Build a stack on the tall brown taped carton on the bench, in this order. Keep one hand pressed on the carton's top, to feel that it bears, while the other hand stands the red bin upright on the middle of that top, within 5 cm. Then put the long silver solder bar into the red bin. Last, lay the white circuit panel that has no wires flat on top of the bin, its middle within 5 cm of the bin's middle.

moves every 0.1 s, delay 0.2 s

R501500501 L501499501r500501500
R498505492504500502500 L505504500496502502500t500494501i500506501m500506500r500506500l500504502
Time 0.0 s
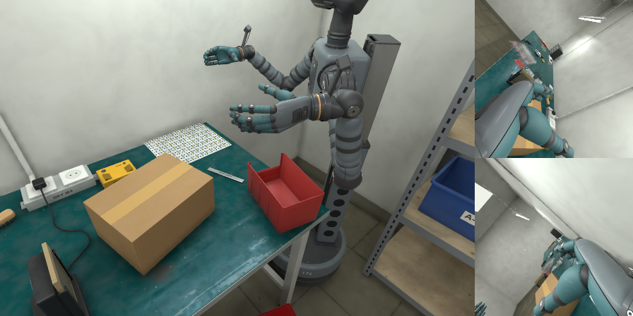C538 R482588523494497400401487507096t515488623i521606624m504606625r487607622l472604602e560636574 L504571393418500557556486581096t515512623i521394624m504394625r487393622l472396602e577632397

R492513479511499506500 L509512500489506504500t500489501i500511501m500512500r500512500l500509504
R488518470515499509500 L512518499485509505500t500488501i500512501m500512500r500512500
R487519467516500509500 L513519498485509505500t500487500i500512500m500512500r500512500
R487519467516500509500 L513518498485509506500t500488500i500511500m500512500r500512500l501506503
R487519468516500509500 L513518499484509506500t500488500i500511500m500512500r500512500l501510503
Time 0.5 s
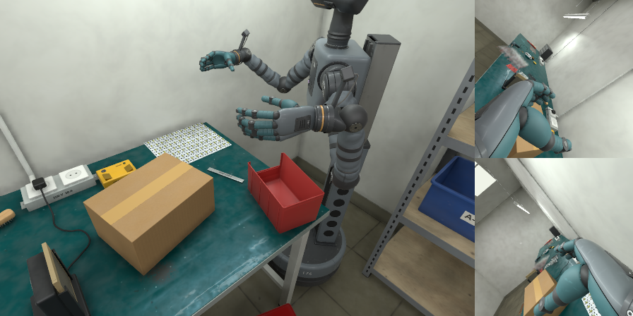C538 R476596511494516402403475502096t515488623i521606624m504606625r487607622l472604602e555635571 L508578393424506565565505575076t515498624i521408626m504407625r488407622l472404606e578638403

R488519469516500509500 L513518500483509505500t500488500i500511500m500512500r500512500l501515502
R488520469516499509500 L513518500484509505500t500499500i500501500m500500499r500505500l500510501
R488520468516499509500 L513518500484509506500t501488498i500506499m500503499r500504500l500507500
R488519468516500509500e484498480 L513518500484509506500t499500500i500503500m500503500r500502500l500502500
R488519468516500509500 L513518500484509505500t500497500i500505500m500504501r500504500l500504500
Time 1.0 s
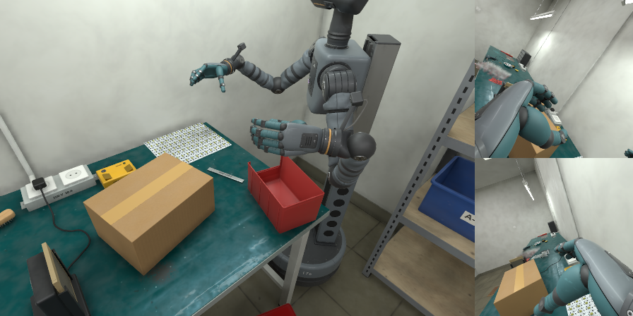C538 R469608493490544411409460490096t515488623i521606624m504606625r487607622l472604602e546633564 L515589392435520573575533557051t515485624i521420625m504419625r488421622l473420609e578642408

R488519467516500509500 L513518500484509505500t500500501m500504501l500502500
R488519467516500509500 L512518500484509505500t501489499i500505500m500502500
R488520467516500509500e482487487 L512517500484510505500t502475494i500513497m500506498
R488520467515500509500e480482490 L513517500484510505500t500495499i500503499m500503499e504496495
R488520468515500509500e480481486 L513518501484509506500t499509501i500496500m500500501e515495495
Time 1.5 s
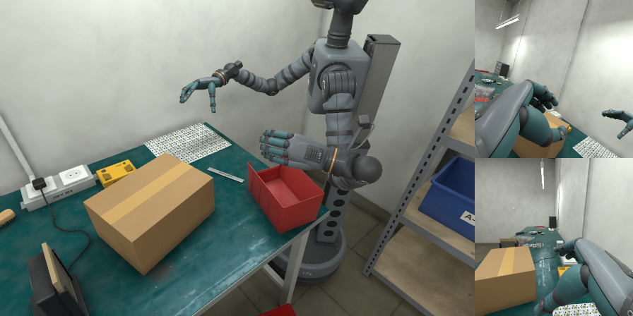C538 R461620475481567428417451475096t515488623i521606624m504606625r487607622l472604602e537629554 L522600392446536576578554531029t516472623i521430625m504425625r488425622l473423609e578641408

R489520467516499508500e480481481 L513518501484509506500i500492502m500498501e522493494
R489520467516499508500e481480476 L513518500484509505500e522491493
R489520467515500509500e483480472 L513517500484509505500e521490493
R489520467515500509500e485479468 L513517501484509505500e520489493
R488520467516500509500e488478462 L513518501484509506500e520489493
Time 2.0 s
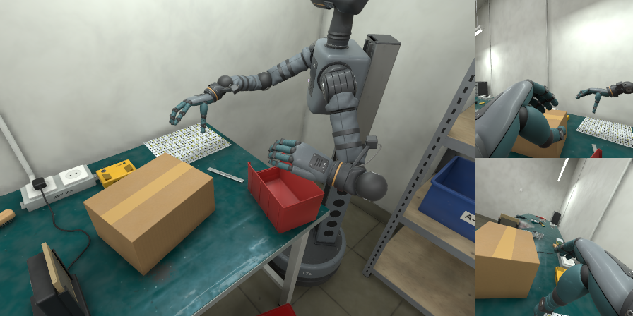C538 R453632457470582451425448459096t515488623i521606624m504606625r487607622l472604602e526619543 L529611391454553571575566499040t515480624i521426626m504426625r488425622l473423609e588638405

R488521467516500509500e491478455 L513518501484509506500e519488494
R492515476511500507500e496483464 L513518501484509505500e518487494
R497505490e499492482 L513518502484509505500e517486494
Re500498494 L513518502485509506500e517486495
R502499502500500500500 L513517502485509506500e516485495
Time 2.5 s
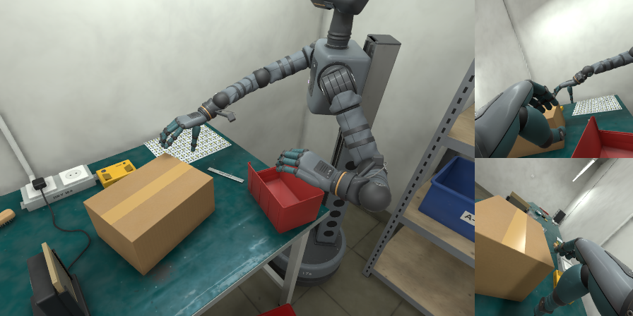C538 R447641444459586470433449446096t515488623i521606624m504606625r487607622l472604602e522610527 L535622391459569560565568466040t515481624i521426626m504426625r488425622l473423609e599631402

L513518501484509505500e515484495
L513518501484509505500e513487496
L513518501484509506500e508494499
L514518502484509506500e505498502
L514519502484509505500e509493502
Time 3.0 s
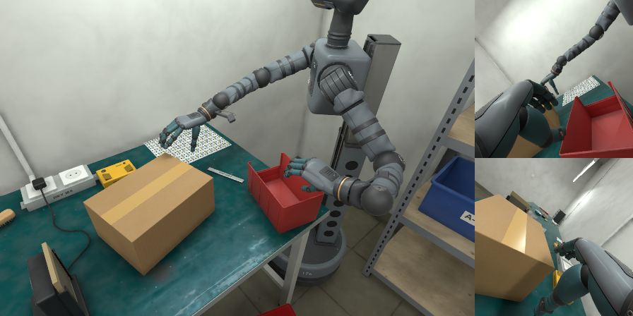C538 R447641444459586470433449446096t515488623i521606624m504606625r487607622l472604602e522610527 L542633390460580545550560437040t515481624i521426626m504426625r488425622l473423609e607625401

L514519502484509505500e509494502
L514519502485509505500e506499504
L513518501485509505500e506500505
L510513501488507504500e506497503
L505506501
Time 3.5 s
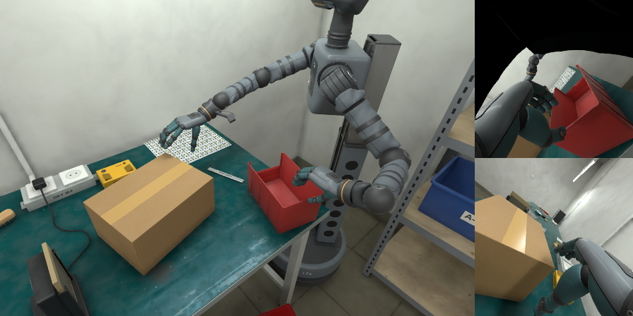C538 R447641444459586470433449446096t515488623i521606624m504606625r487607622l472604602e522610527 L549643390458587527532542415040t515481624i521426626m504426625r488425622l473423609e612623404

hold
R501500501 L501499501500500500500
L501499501
R500506500 L499509502
R497515498 L496524503i500502500r500501500
R495517498e501497486 L495529503t500495500i500506500m500505500r500505500l500505500
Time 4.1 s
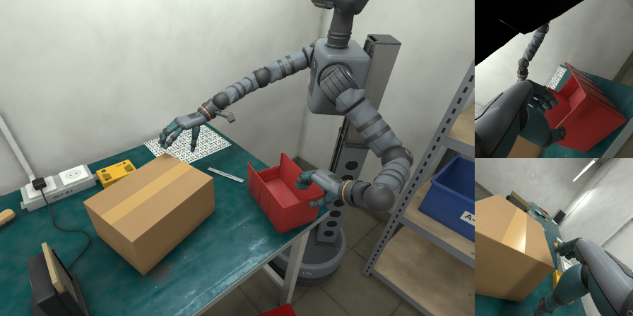C538 R447641444459586470433449446096t515488623i521606624m504606625r487607622l472604602e523610526 L550646390458587524528538412040t515481624i521426626m504426625r488425622l473423609e613623405

R497513499e500495490 L497524502500499500500r500505500
R499508501e501498493 L499519501i500505499m500505500r500505500l500505500
R502507501e502500494 L500517502t500497500i500502500m500503500r500503500l500503500e499500500
R502505501 L501512501t500497500i500504500m500501500e501497498
L501505501t501486497i500509498m500503499
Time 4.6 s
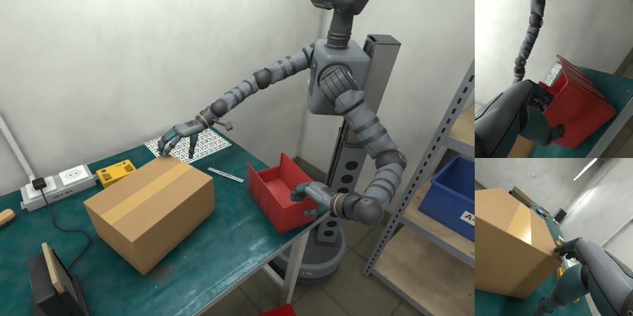C538 R445649443459586470433449446096t515488623i521606624m504607625r487607622l472604602e523609522 L548659391458587524529538412030t515476624i521432625m504431625r488431622l473428609e611627407

Lt500499500i500501500m500501500l500501500
Lt500503501i500499500r500501500
Rm500498501 Lt499501502i500501501m500504501r500505500l500505500
R502502502i500498501 Lr500505500l500505500
Lt500495500i500504500m500505500r500505500l500505500
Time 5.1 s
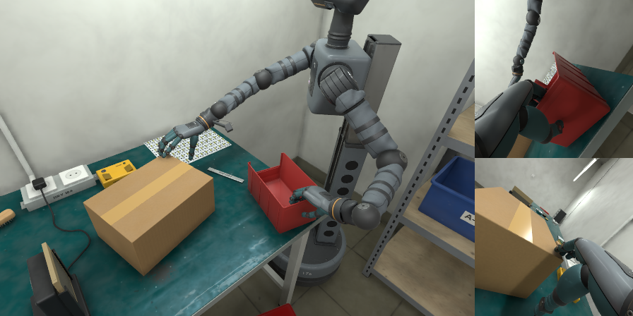C538 R445649443459586470433449446096t515488623i521607624m504608625r487607622l472604602e523609521 L548661391458587524529538412024t515472624i521435625m504433625r488433622l473430609e611627407

Rm500497501 Lt500494500i500505500m500506500r500505500l500505500
Lt500495500i500505500m500506500r500505500l500505500
Lt500495500i500505500m500506500r500505500l500505500
Ri500497501m500496500 Lt500500499i500505500m500506500r500505500l500505500
Li500505500m500506500r500505500l500505500
